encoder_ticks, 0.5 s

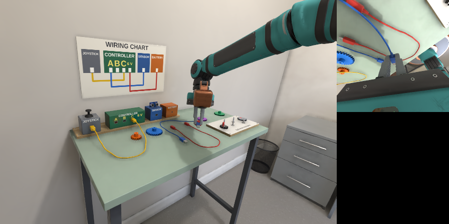R joints 1 9 103 11 87 -151, 655 31 65, -31 20 -93, -54 -84 1, 14. Camera 130 471 328, 83 -46 -32, -46 -88 7
2061,2149,3223,2173,3033,333,14

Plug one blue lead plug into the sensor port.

2069,2111,3244,2311,2858,915,0
